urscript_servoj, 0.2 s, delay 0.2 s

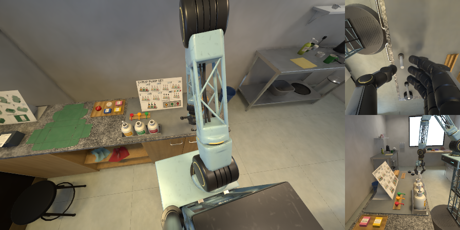R joints -3 34 -15 144 26 -1 -20, 442 -116 106, 4 -16 -99, 96 -25 8, 27, tips 0 -26 176, 30 24 178, 0 24 179, -30 24 178. Torso joints 659. Base. Camera 10 184 940, 56 -15 -81, -26 -97 0
servoj([-0.0553, 0.5880, -0.2664, 2.5104, 0.4489, -0.0099, -0.3476])
rq_move(209)
set_thumb([0.000, -0.026, 0.176])
set_index([0.030, 0.024, 0.178])
set_middle([0.000, 0.024, 0.179])
set_ring([-0.030, 0.024, 0.178])
set_torso([0.659])
set_base([0.000, 0.000, 0.0000])

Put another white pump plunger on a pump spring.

servoj([-0.0009, 0.6320, -0.2099, 2.5023, 0.4428, -0.0585, -0.3439])
set_thumb([0.000, -0.027, 0.176])
set_middle([0.000, 0.024, 0.178])
set_base([0.000, 0.000, -0.0004])
